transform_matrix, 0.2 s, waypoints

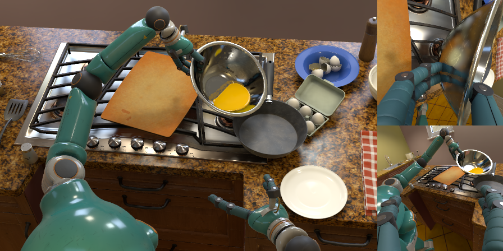R 347 -176 346, 16 96 -23, 96 -21 -19, 126, tips 0 -75 146, 12 74 147, -12 74 147. L 619 337 220, 35 -28 -89, 42 -81 42, 0, tips 0 12 144, 12 -3 145, -12 -4 145. Camera -196 -756 1438, 39 56 -73, 78 -62 -6
right matrix: 0.235 0.958 0.165 0.347 0.188 -0.211 0.959 -0.176 0.954 -0.194 -0.229 0.346; gripper: 0.126; thumb: 0.000 -0.075 0.146; index: 0.012 0.074 0.147; middle: -0.012 0.074 0.147
left matrix: 0.835 0.423 0.352 0.619 0.524 -0.806 -0.277 0.337 0.167 0.415 -0.894 0.220; gripper: 0.000; thumb: 0.000 0.012 0.144; index: 0.012 -0.003 0.145; middle: -0.012 -0.004 0.145

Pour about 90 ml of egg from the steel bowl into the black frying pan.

right matrix: 0.234 0.958 0.165 0.347 0.187 -0.211 0.959 -0.177 0.954 -0.194 -0.229 0.346
left matrix: 0.856 0.400 0.329 0.628 0.481 -0.849 -0.218 0.309 0.192 0.345 -0.919 0.231; thumb: 0.000 -0.016 0.127; index: 0.012 0.017 0.133; middle: -0.012 0.017 0.132
